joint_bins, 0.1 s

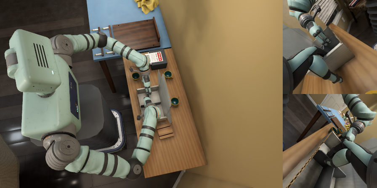R joints 55 35 -67 90 93 -53 -21, 437 2 52, 5 6 -100, 2 100 6, 0, tips 13 33 104, 18 43 105, 4 44 105. L joints 37 41 -43 91 99 -67 -30, 455 114 44, 1 -8 -100, -15 98 -8, 70, tips 13 2 105, 18 -81 106, 3 -81 105. Torso joints 273. Base. Camera 340 -316 1127, 7 34 -94, 98 -19 0

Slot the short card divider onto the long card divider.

128 128 128 127 128 128 128 0 128 128 128 128 128 128 128 128 128 130 131 128 133 130 126 133 222 128 128 128 128 128 128 128 128 128 128 128 128 128
